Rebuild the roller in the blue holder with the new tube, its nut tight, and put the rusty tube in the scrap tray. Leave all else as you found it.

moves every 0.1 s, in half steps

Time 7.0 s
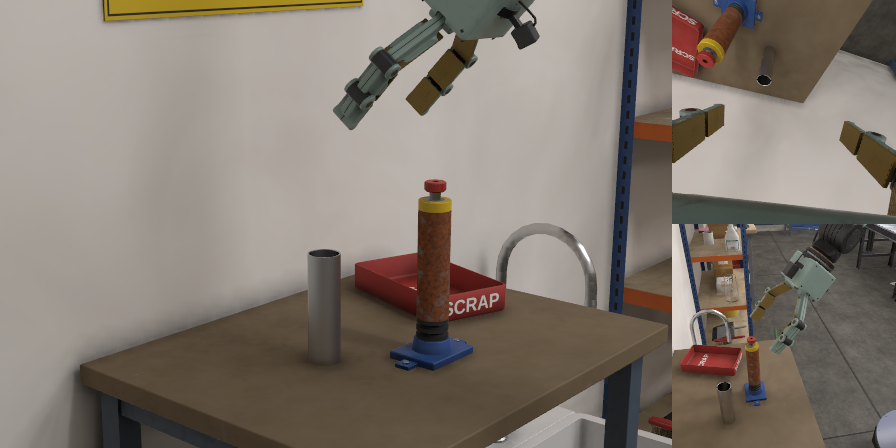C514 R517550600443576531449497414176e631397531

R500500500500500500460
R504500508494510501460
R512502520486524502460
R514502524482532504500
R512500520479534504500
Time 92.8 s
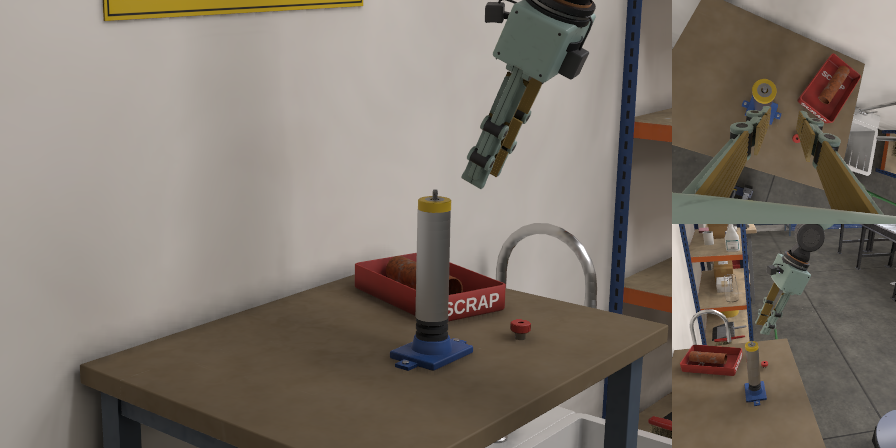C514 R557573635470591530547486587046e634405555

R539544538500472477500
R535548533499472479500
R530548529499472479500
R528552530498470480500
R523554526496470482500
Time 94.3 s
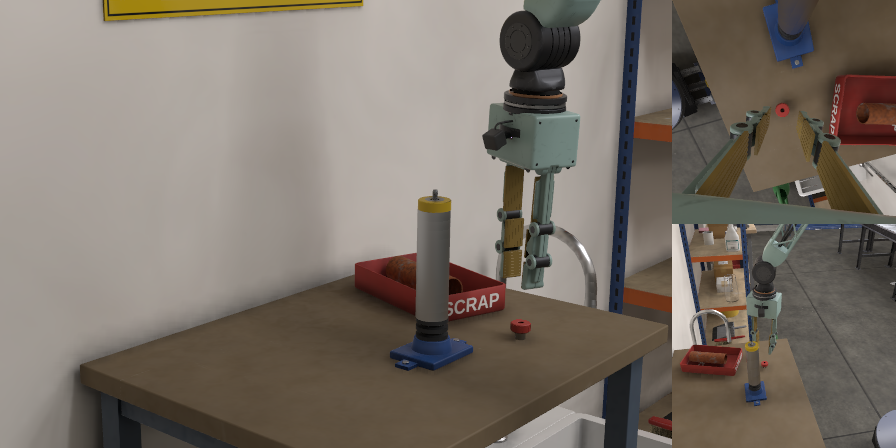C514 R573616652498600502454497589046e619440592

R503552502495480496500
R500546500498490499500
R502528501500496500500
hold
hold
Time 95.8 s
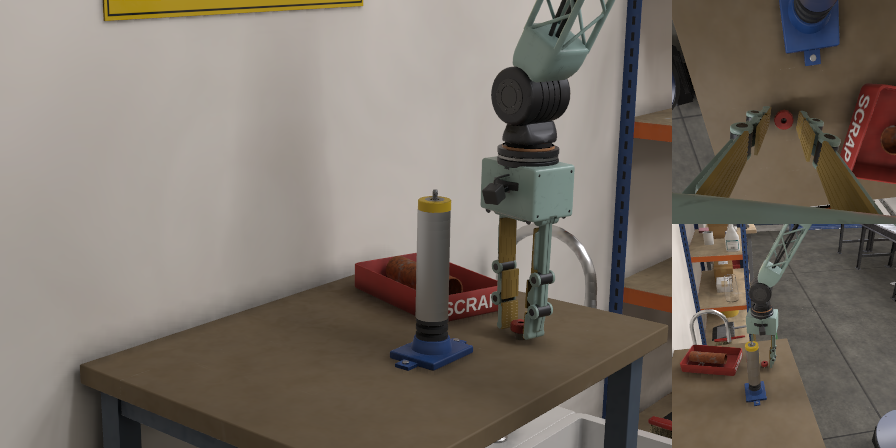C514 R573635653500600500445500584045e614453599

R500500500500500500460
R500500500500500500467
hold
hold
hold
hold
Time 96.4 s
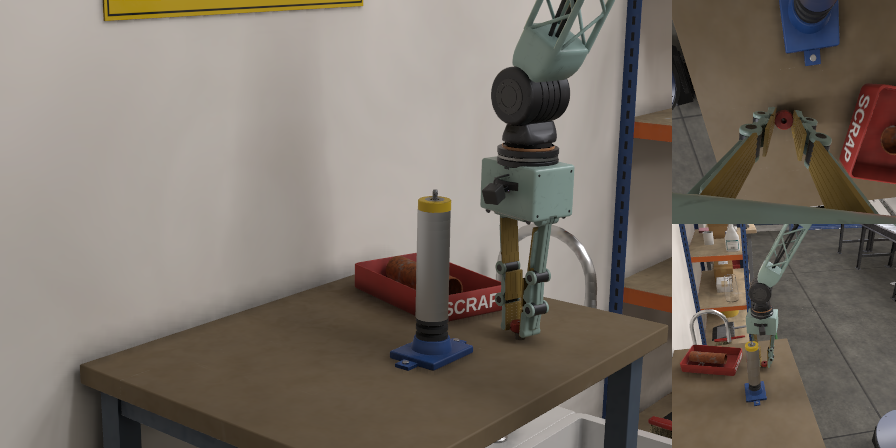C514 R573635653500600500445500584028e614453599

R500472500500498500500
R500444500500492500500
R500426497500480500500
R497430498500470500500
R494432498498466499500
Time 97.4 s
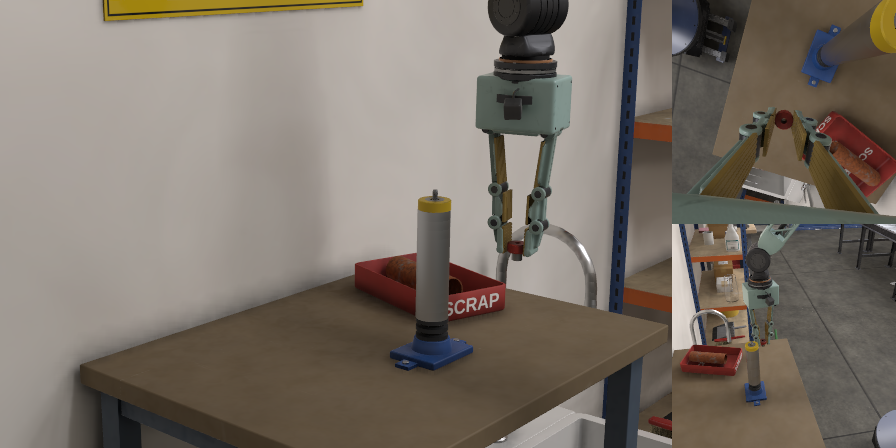C514 R570603651500600500412500548028e621433587

R483438492500462500500
R480440489500462500500
R476442489500464500500
R476444486498464499500
R473448486498462499500
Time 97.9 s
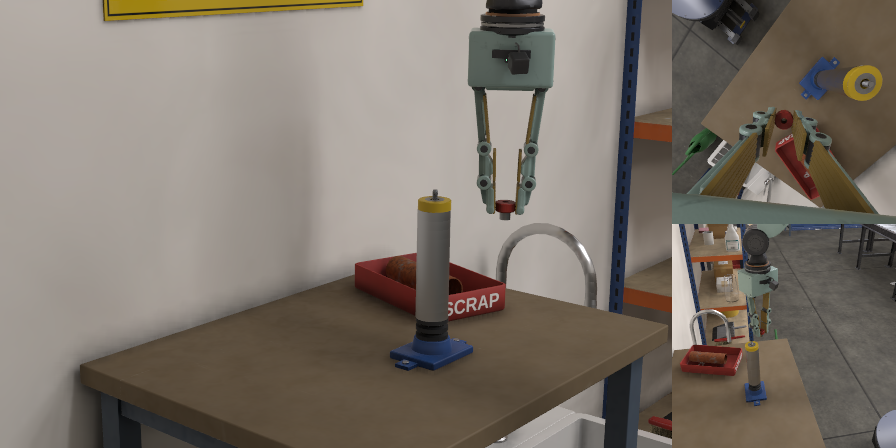C514 R565587648500600501401500515028e623426579

R470450486500462500500
R465454483500462500500
R463460479498464499500
R461462479498464499500
R459466478499462502500
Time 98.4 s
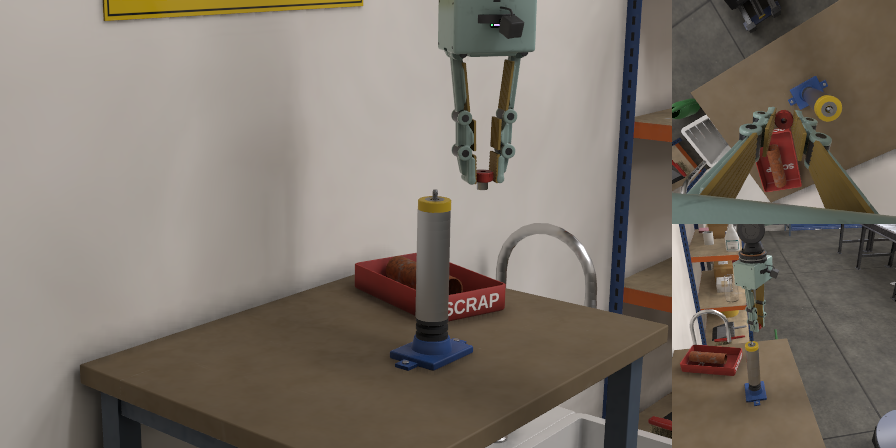C514 R554573643501600500403501475028e621422572

R456472478499462502500
R455478477499464502500
R451488474499464502500
R451494474500466500500
R456506475500474500500
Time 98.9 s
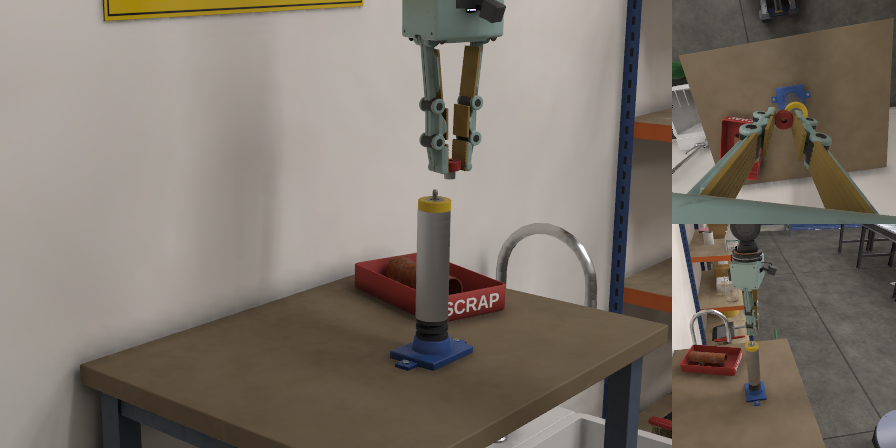C514 R543569637500600500415501447028e615422567

R461514479499484502500
R477510490499492502500
R492504497
hold
R503500500500500503500
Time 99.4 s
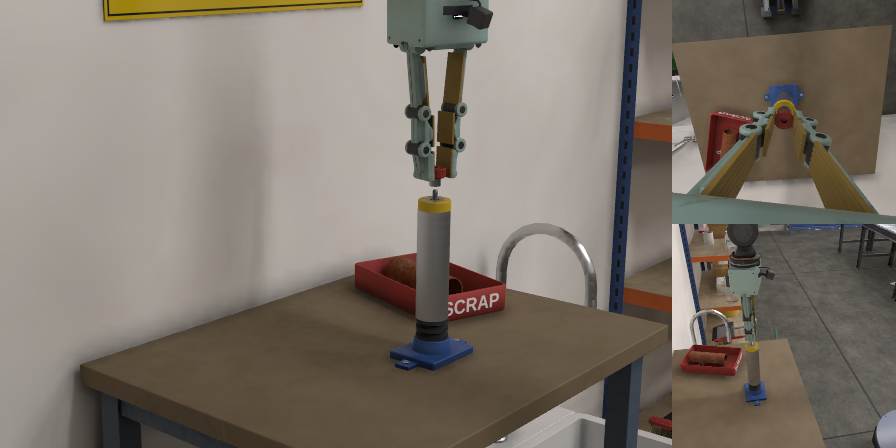C514 R538571634500600500420500440028e612425566

hold
R500500500
hold
hold
R500508500
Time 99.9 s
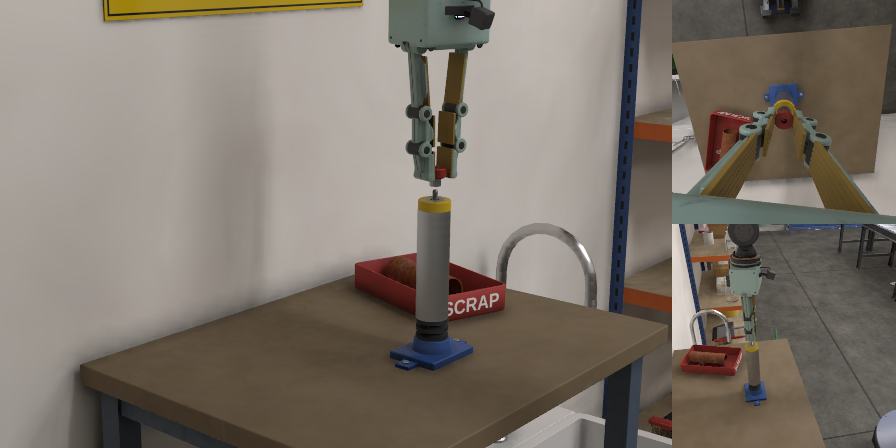C514 R538571634500600500420500440028e612424566

R500516500
R500520500
R500516500
R500510500
hold
hold
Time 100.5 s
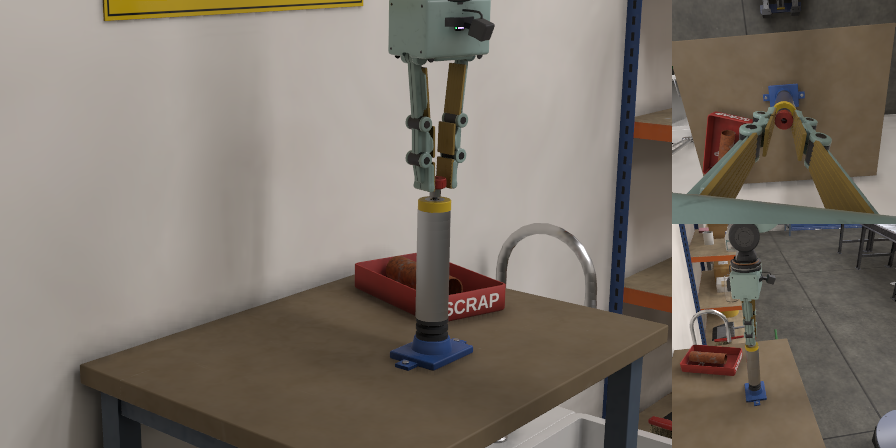C514 R538575634500600500420500440028e611426567

R500502500500514500500
R500502500500530500500
R500502500500552500500
R500502500500572500500
R500504500500580500500
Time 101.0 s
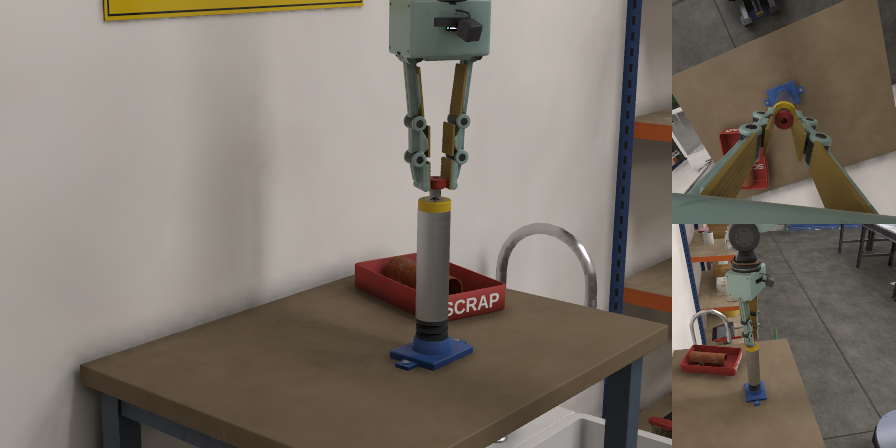C514 R538575634500600500404500473028e611426567

R500504500500582500500
R500504500500582500500
R500502500500582500500
R500502500500582500500
R500504500500582500500
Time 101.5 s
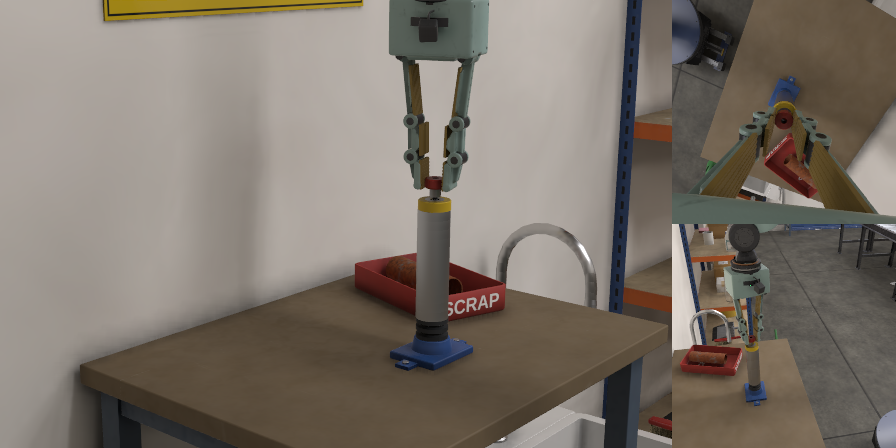C514 R538575634500600500412500547028e611426567

R500502500500580500500
R500502500500582500500
R500502500500582500500
R500502500500582500500
R500502500500580500500
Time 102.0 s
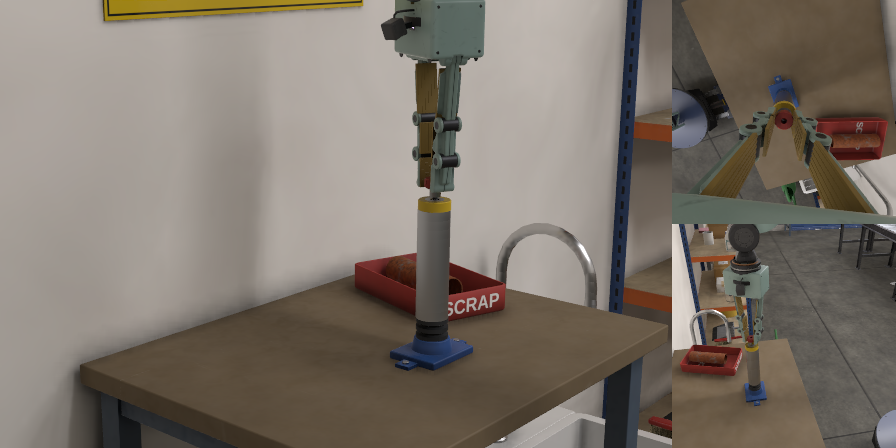C514 R538575634500600500462500592028e611426567

R500504500500580500500
R500504500500582500500
R500502500500582500500
R500502500500582500500
R500502500500582500500
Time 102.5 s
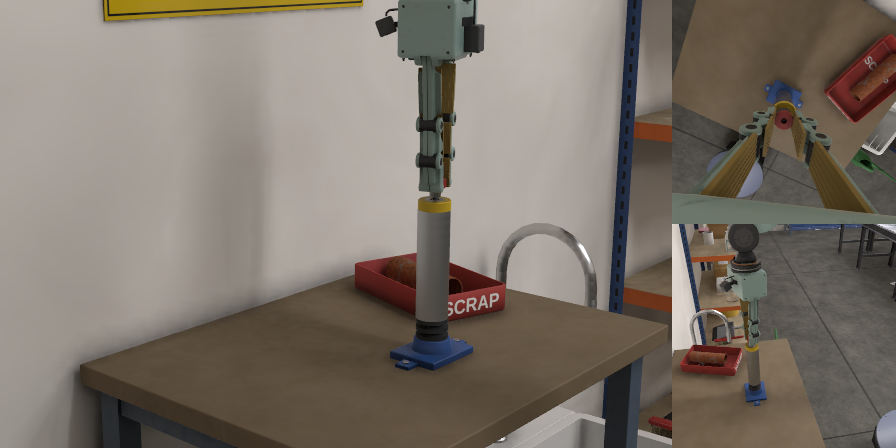C514 R538575634500600500543500590028e611426567

R500502500500582500500
R500504500500582500500
R500504500500582500500
R500502500500582500500
R500502500500580500500
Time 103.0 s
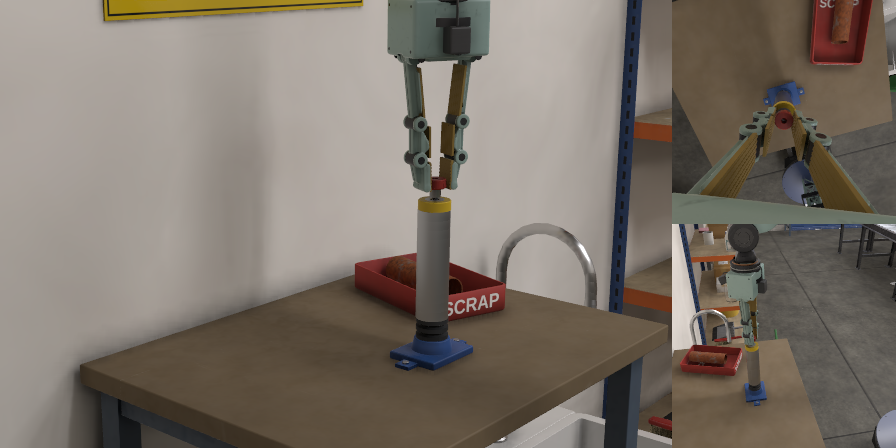C514 R538575634500600500594500535028e611426568

R500502500500580500500
R500502500500582500500
R500504500500582500500
R500504500500582500500
R500504500500582500500
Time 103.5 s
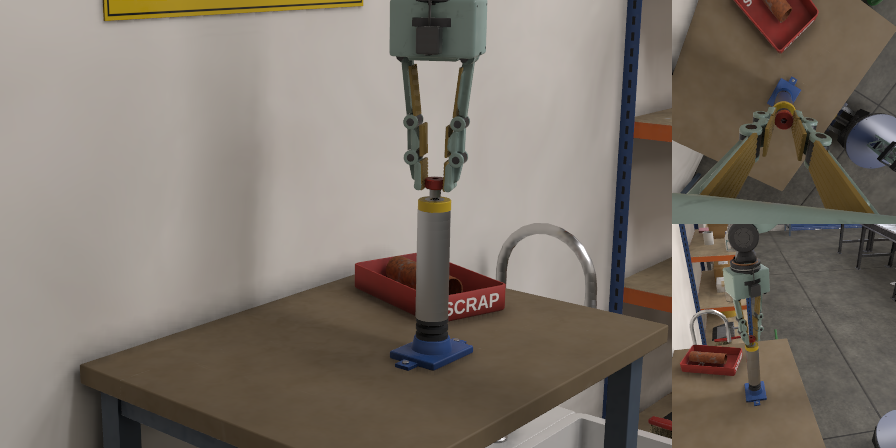C514 R538575634500600500592500460028e611426568

R500502500500582500500
R500502500500582500500
R500502500500580500500
R500502500500582500500
R500502500500582500500
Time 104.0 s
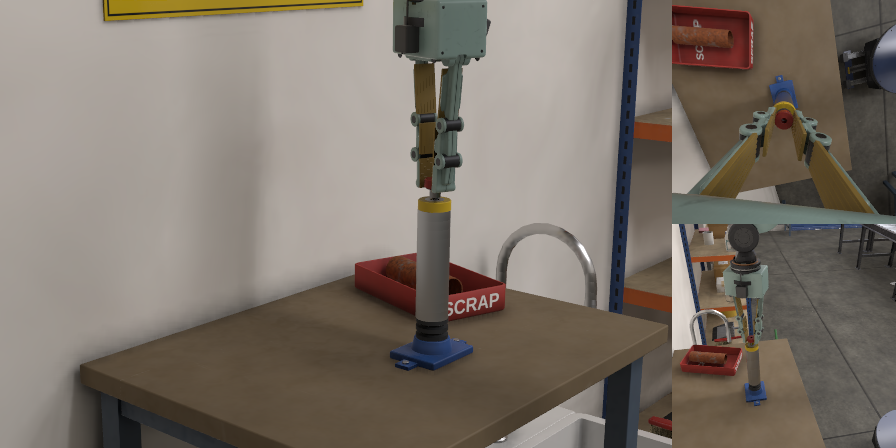C514 R538575634500600500539500408028e611426568

R500502500500582500500
R500502500500580500500
R500502500500582500500
R500502500500582500500
R500502500500570500500
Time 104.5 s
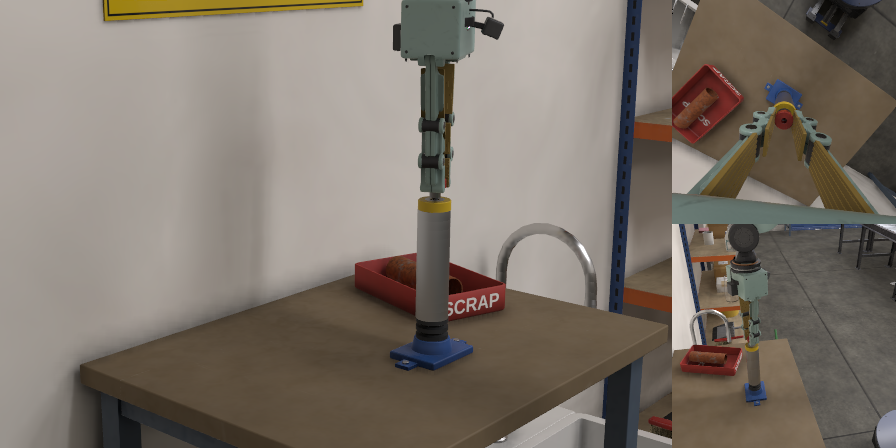C514 R538575634500600500471500404028e611426568

R500502500500540500500
R500502500500514500500
hold
hold
R500502500500486500511
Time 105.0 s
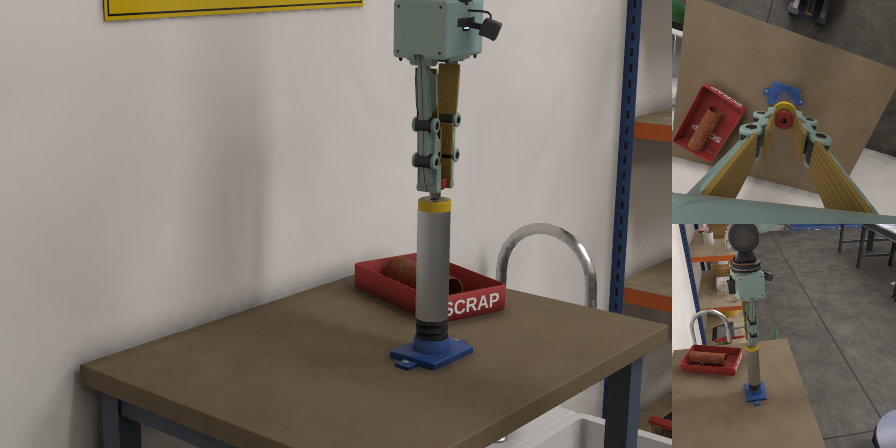C514 R538575634500600500448500415028e611426568

R500502500500470500500
R500502500500448500500
R500500500500430500500
R500500500500420500500
R498500499500418500500
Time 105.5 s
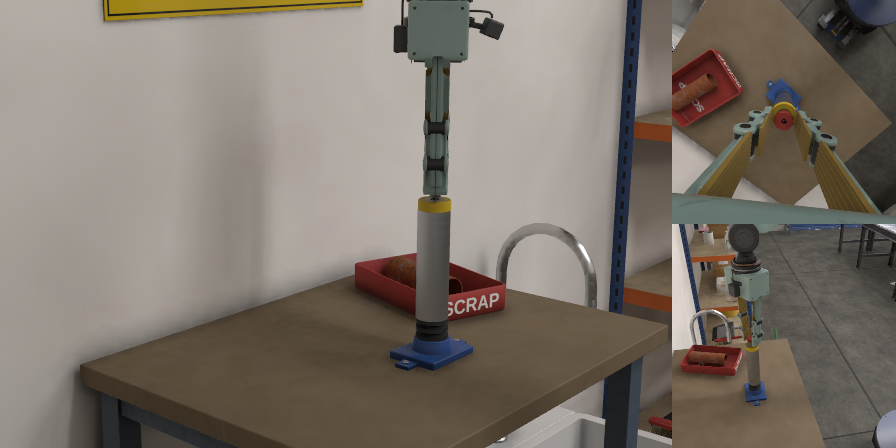C514 R538576634500600500498500400039e611426568

R500500500500420500500
R500500500500420500500
R500500500500420500500
R500500500500420500500
R500498500500420500500
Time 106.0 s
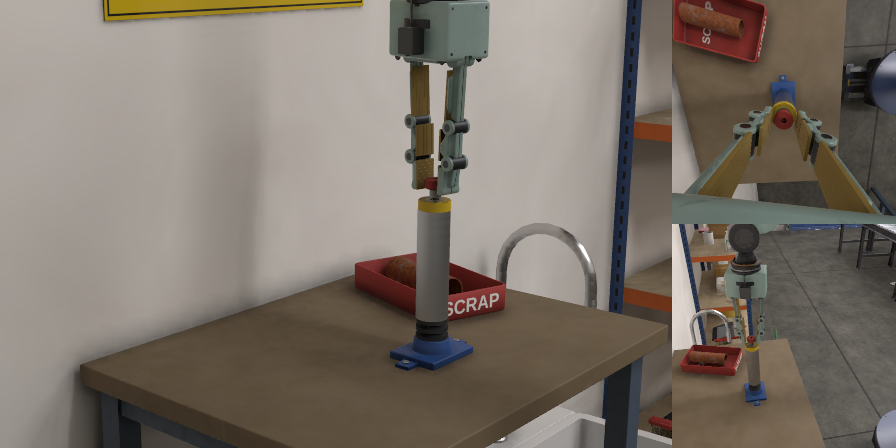C514 R538576634500600500567500426039e611426568

R500498500500420500500
R500500500500420500500
R500502500500420500500
R500500500500420500500
R500500500500420500500
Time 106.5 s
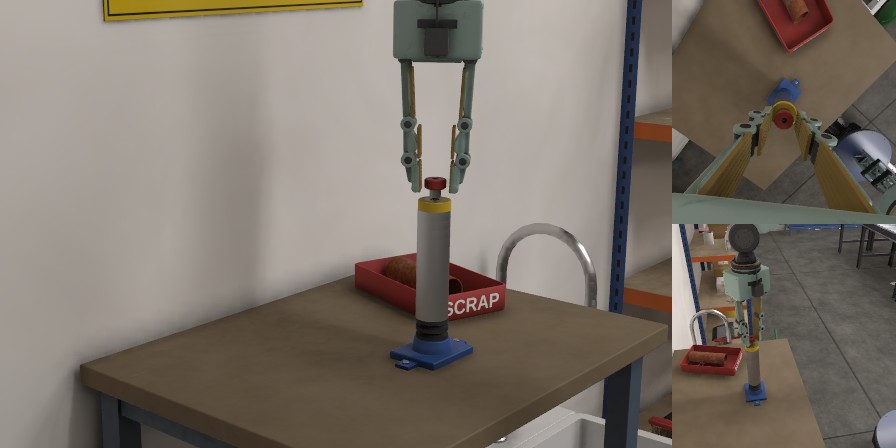C514 R538575634500600500600500493039e611426567

R500500500500420500500
R500500500500420500500
R500500500500420500500
R500500500500420500500
R500500500500420500500
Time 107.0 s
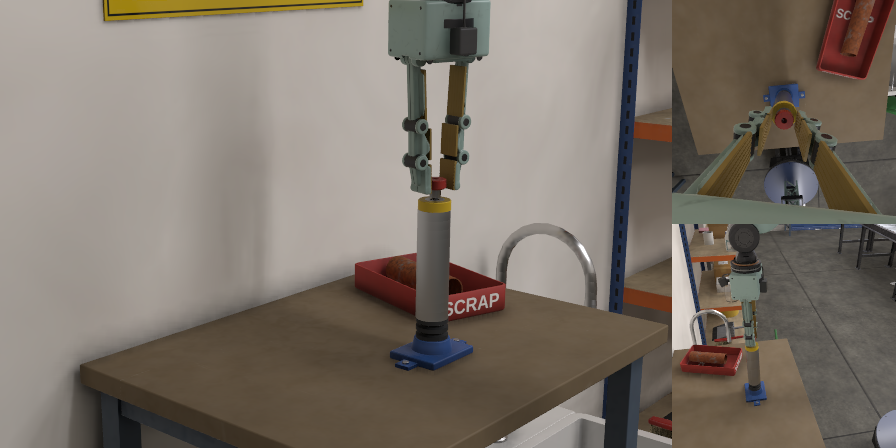C514 R538575634500600500581500558039e611426567

R500500500500420500500
R500500500500420500500
R500500500500420500500
R500500500500420500500
R500500500500420500500
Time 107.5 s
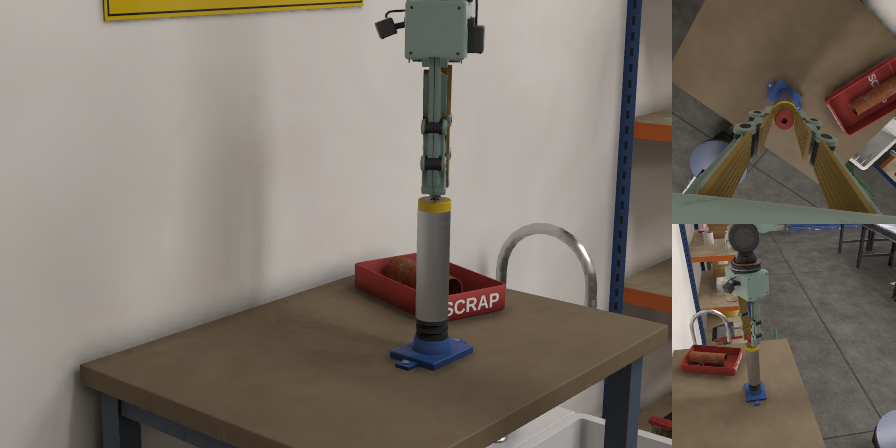C514 R538575634500600500518500598039e611426568

R499500502500420500500
R500498500500420500500
R500500500500420500500
R500500500500420500500
R500500500500420500500
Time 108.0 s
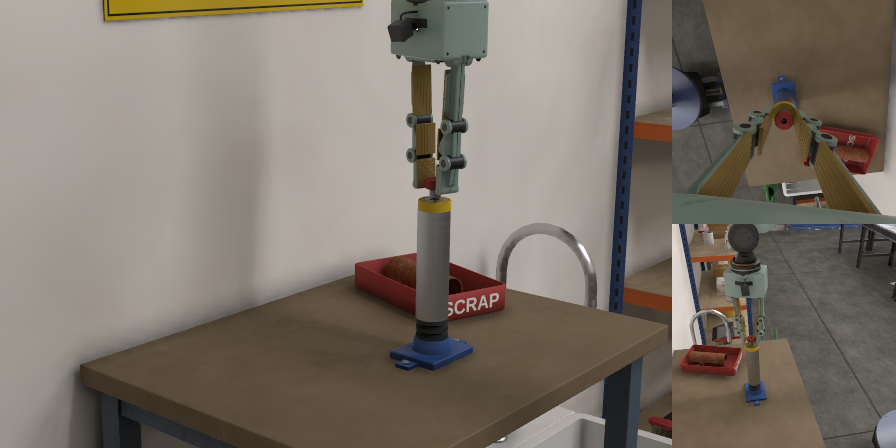C514 R538575634500600500445500584039e611426568

R500500500500420500500
R500500500502420501500
R500500500500420500500
R500498500500420500500
R499500502500420500500
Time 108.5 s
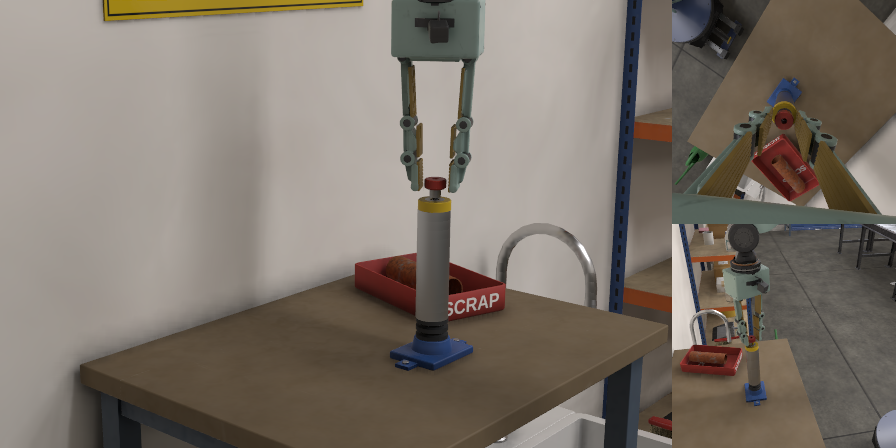C514 R538575634500600500401500515039e611426567

R500500500500420500500
R500500500500420500500
R500500500500420500500
R500500500500430500500
R500500500500460500500
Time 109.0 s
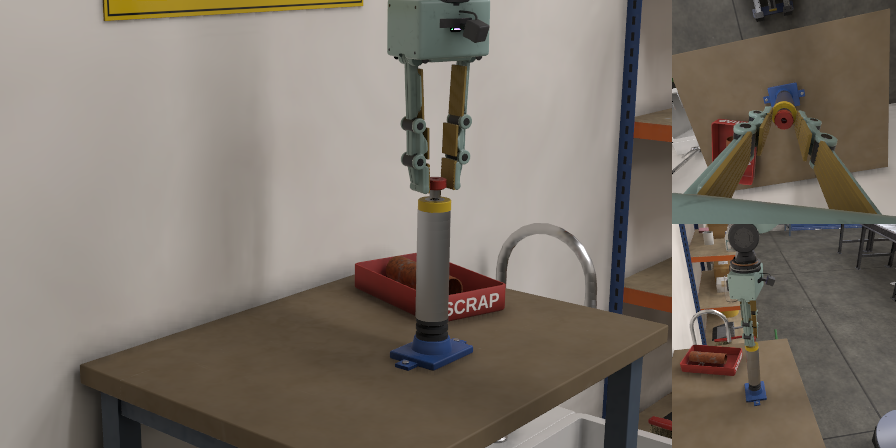C514 R538575634500600500417500445039e611426567

R500500500500488500500
hold
hold
R500500500500514500461
R500500500500530500500
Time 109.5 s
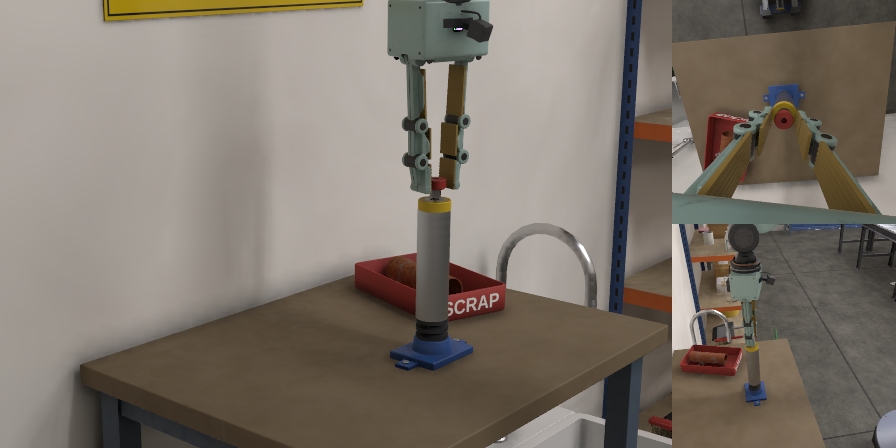C514 R538575634500600500418500443039e611426567

R500500500500552500500
R500500500500572500500
R500500500500580500500
R500500500500580500500
R500500500500580500500
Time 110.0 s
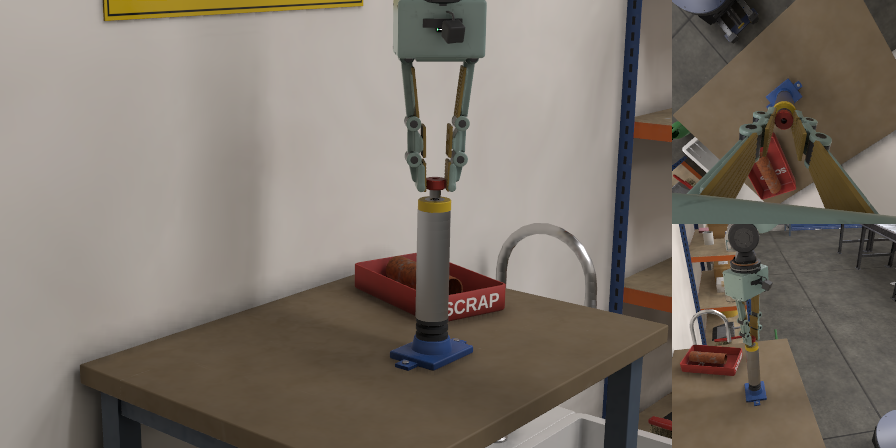C514 R538575634500600500400500504028e611426568

R500500500500580500500
R500500500500580500500
R500500500500580500500
R500500500500582500500
R500500500500582500500
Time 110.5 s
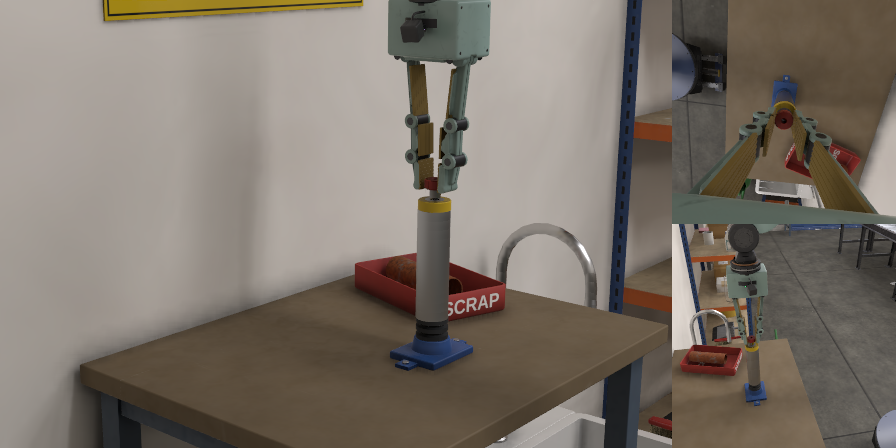C514 R538575634500600500431500572028e611426568

R500500500500580500500
R500500500500580500500
R500500500500580500500
R500500500500580500500
R500500500500580500500
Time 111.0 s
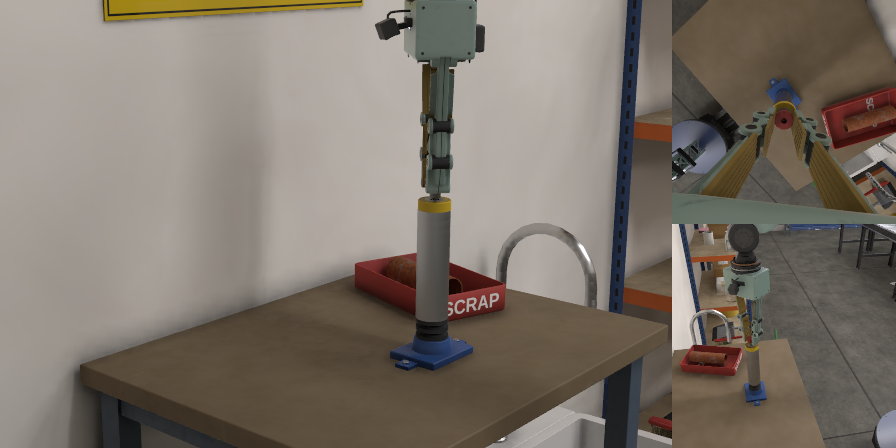C514 R538575634500600500492500600028e611426568

R500500500500580500500
R500500500500580500500
R500500500500580500500
R500500500500582500500
R500500500500582500500
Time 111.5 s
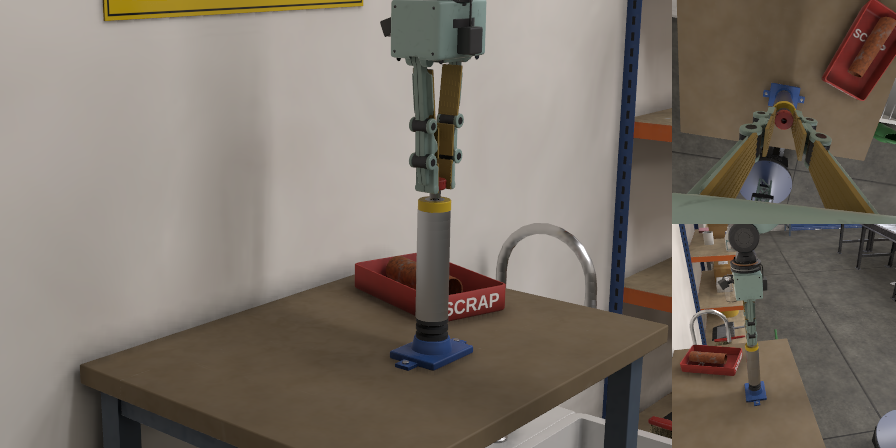C514 R538575634500600500569500572028e611426568

R500500500500580500500
R500500500500580500500
R500500500500580500500
R500500500500580500500
R500500500500580500500
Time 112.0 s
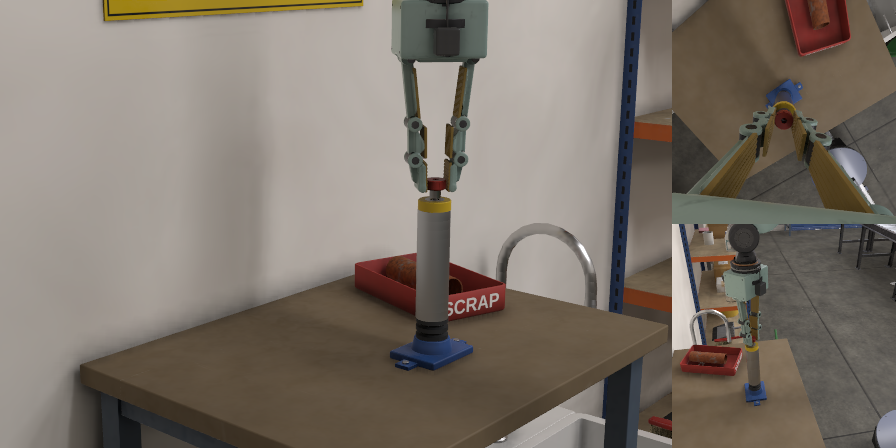C514 R538575634500600500600500505028e611426568

R500500500500580500500
R500500500500582500500
R500500500500580500500
R500500500500580500500
R500500500500580500500
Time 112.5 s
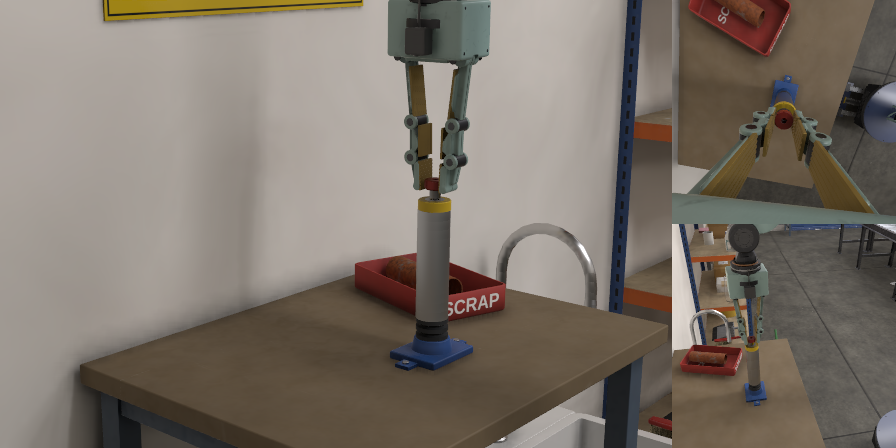C514 R538575634500600500575500434028e611426567

R500500500500580500500
R500500500500580500500
R500500500500580500500
R500500500500580500500
R500500500500582500500
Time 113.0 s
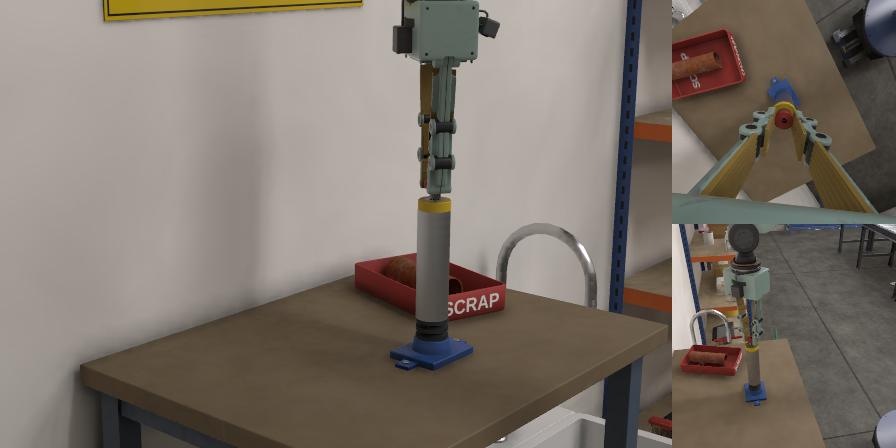C514 R538575634500600500509500400028e611426568

R500500500500580500500
R500500500500580500500
R500500500500570500500
R500500500500540500500
hold
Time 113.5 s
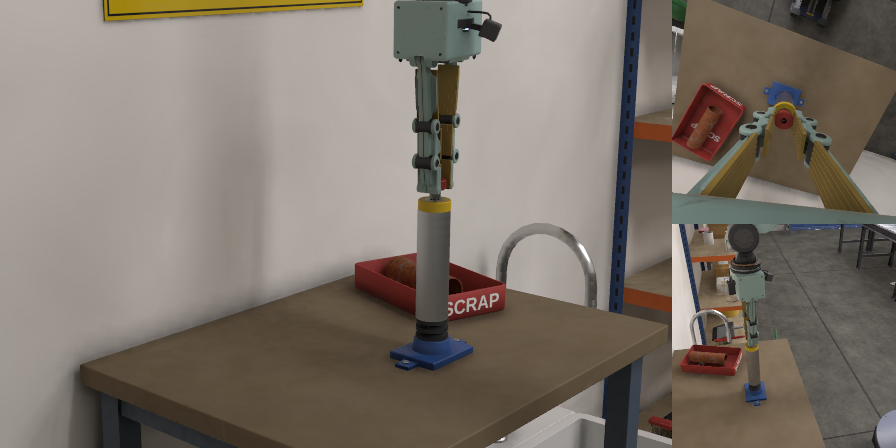C514 R538576634500600500449500414028e611426568

R500500500500502500500
hold
hold
R500500500500486500511
R500500500500470500500
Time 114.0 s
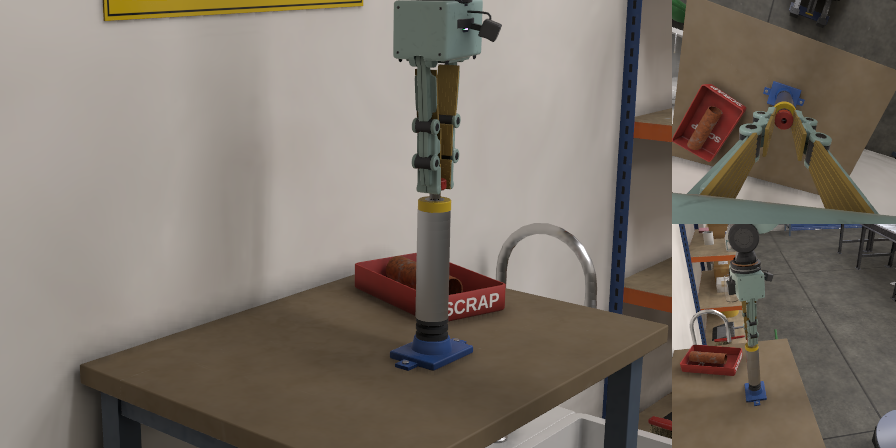C514 R538576634500600500451500413028e611426568

R500500500500448500500
R500500500500428500500
R500500500500420500500
R500500500500420500500
R500500500500420500500
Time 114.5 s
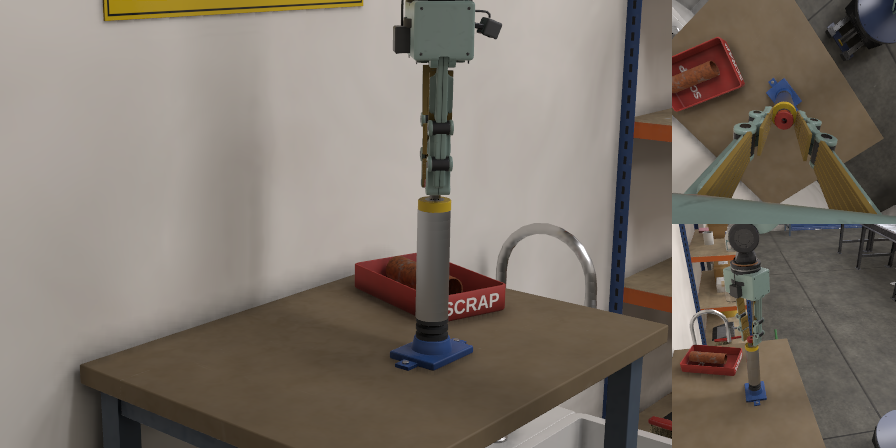C514 R538576634500600500513500401039e611426568

R500500500500420500500
R500500500500420500500
R500500500500418500500
R500500500500420500500
R500500500500420500500
